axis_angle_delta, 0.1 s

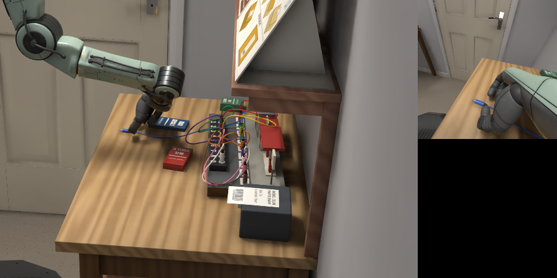R 431 86 20, -44 11 -89, 25 97 0, 16, tips 22 31 129, 23 80 131, 8 52 90, -13 48 80. Camera 402 -1720 866, 12 89 -44, 99 -11 5

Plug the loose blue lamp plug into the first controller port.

position: -0.9 0.4 -1.4; rotation: 0.12 0.99 0.00 0.5; gripper: 1.2; thumb: 0.0 0.2 0.0; index: 0.0 -0.5 0.0; middle: 0.0 0.0 0.0; ring: 0.0 0.0 0.0
